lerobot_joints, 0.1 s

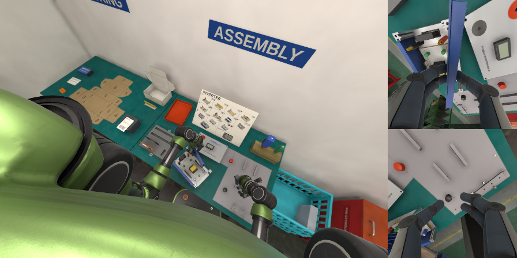R joints 3 -36 120 33 -59 123, 283 -180 149, 1 0 -100, -73 -69 0, 30, tips 0 -24 145, 12 23 146, -12 23 147. L joints -5 -10 101 30 -70 142, 396 127 137, -21 -8 -97, 74 -67 -10, 8, tips 0 11 144, 12 -13 146, -12 -13 146. Torso joints 810. Base. Camera 92 24 1015, 45 18 -87, 36 -93 0
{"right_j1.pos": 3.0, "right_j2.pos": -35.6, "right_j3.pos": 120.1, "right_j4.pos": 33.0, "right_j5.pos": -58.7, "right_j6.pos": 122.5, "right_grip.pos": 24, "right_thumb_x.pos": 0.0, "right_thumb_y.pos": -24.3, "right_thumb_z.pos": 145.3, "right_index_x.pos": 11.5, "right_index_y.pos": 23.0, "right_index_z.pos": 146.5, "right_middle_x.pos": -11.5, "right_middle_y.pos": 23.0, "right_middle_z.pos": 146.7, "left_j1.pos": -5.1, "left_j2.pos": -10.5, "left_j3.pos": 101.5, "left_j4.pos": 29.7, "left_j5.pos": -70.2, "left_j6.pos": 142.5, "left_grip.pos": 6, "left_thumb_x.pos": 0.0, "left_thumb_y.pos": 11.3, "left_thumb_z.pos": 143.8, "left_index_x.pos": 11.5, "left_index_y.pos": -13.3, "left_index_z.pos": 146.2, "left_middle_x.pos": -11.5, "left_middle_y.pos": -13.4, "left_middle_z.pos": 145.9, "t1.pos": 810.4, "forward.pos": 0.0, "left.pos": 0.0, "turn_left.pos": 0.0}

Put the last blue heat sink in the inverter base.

{"right_j1.pos": 3.0, "right_j2.pos": -35.6, "right_j3.pos": 120.1, "right_j4.pos": 33.0, "right_j5.pos": -58.6, "right_j6.pos": 122.5, "right_grip.pos": 24, "right_thumb_x.pos": 0.0, "right_thumb_y.pos": -24.6, "right_thumb_z.pos": 145.1, "right_index_x.pos": 11.5, "right_index_y.pos": 23.3, "right_index_z.pos": 146.4, "right_middle_x.pos": -11.5, "right_middle_y.pos": 23.3, "right_middle_z.pos": 146.6, "left_j1.pos": -11.0, "left_j2.pos": -13.6, "left_j3.pos": 102.4, "left_j4.pos": 22.4, "left_j5.pos": -59.2, "left_j6.pos": 159.9, "left_grip.pos": 0, "left_thumb_x.pos": 0.0, "left_thumb_y.pos": -11.8, "left_thumb_z.pos": 131.7, "left_index_x.pos": 11.5, "left_index_y.pos": 8.9, "left_index_z.pos": 135.1, "left_middle_x.pos": -11.5, "left_middle_y.pos": 8.1, "left_middle_z.pos": 135.4, "t1.pos": 810.4, "forward.pos": 0.0, "left.pos": -0.1, "turn_left.pos": 0.0}
